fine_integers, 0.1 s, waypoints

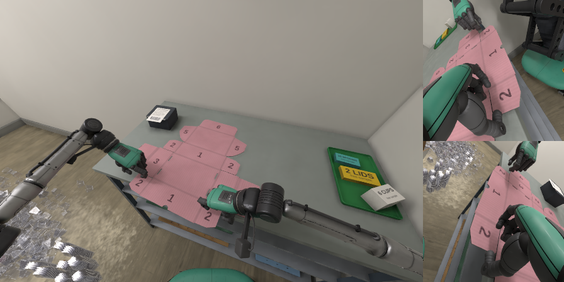R 304 -11 24, 3 8 -100, 48 87 8, 28, tips 16 17 107, 16 76 107, 6 44 75, -10 40 66, -22 39 60. L 441 284 26, -4 -8 -100, 33 94 -9, 29, tips 16 -17 107, 16 -77 107, 6 -44 74, -10 -40 66, -21 -39 60. Base. Head 0 40. Camera 117 1 533, 71 0 -70, 1 -100 0
30375,-1066,2392,7744,30298,1288,2782,1609,1735,10660,1636,7640,10716,594,4395,7450,-1008,4018,6647,-2164,3911,5995,44054,28440,2566,-5199,-30724,1384,2878,1570,-1673,10710,1626,-7702,10701,612,-4401,7394,-1011,-3980,6634,-2111,-3899,5960,0,0,0,61,7039

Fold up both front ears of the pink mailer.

30488,-1062,1662,7873,30261,1177,2803,1607,1731,10653,1627,7564,10750,595,4397,7460,-1017,4090,6633,-2141,3910,6004,44166,28644,1833,-5193,-30727,1384,2883,1532,-1586,10662,1649,-7723,10732,611,-4400,7383,-1026,-4001,6640,-2156,-3891,5926,49,18,3,90,7041
